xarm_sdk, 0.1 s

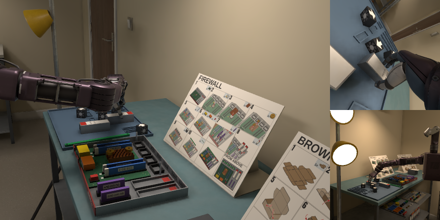R 610 -107 46, 27 -14 -95, 44 90 0, 48, tips 13 9 105, 20 70 105, 5 70 105, -8 33 56, -18 33 50. Base. Camera -286 -1088 554, 73 59 -34, 64 -77 4
arm.set_servo_cartesian([609.8, -107.2, 45.9, -179.8, 17.7, 154.0])
arm.set_gripper_position(505)
arm.move_thumb(12.7, 9.1, 104.7)
arm.move_index(19.9, 69.5, 105.4)
arm.move_middle(5.3, 69.6, 105.5)
arm.move_ring(-8.5, 33.4, 55.5)
arm.move_little(-17.7, 32.9, 50.0)
base.move(0.0, 0.0, 0.0)

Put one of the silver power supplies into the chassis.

arm.set_servo_cartesian([610.3, -107.2, 42.2, -179.8, 17.7, 154.0])
arm.set_gripper_position(506)
arm.move_thumb(12.8, 9.2, 104.7)
arm.move_index(19.7, 70.1, 105.4)
arm.move_middle(5.2, 69.7, 105.5)
arm.move_ring(-8.5, 33.5, 55.7)
arm.move_little(-18.2, 33.0, 50.1)
base.move(0.0, 0.1, 0.0)
